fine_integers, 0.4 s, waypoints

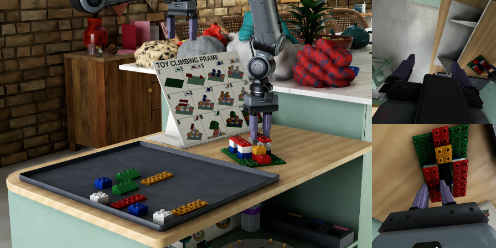R 420 -320 65, 0 0 -100, -88 48 0, 31. L 546 118 326, 0 0 -100, 0 -100 0, 94. Base. Camera -1076 -1389 540, 72 66 -24, 68 -74 0
42005,-31972,6515,16015,-27019,-33,3080,54580,11800,32579,-31414,-1,0,9400,0,0,0

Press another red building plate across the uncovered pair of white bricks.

41857,-31949,5574,16025,-27011,-38,2081,54585,11794,32583,-31416,-1,-1,9400,-2,-14,0
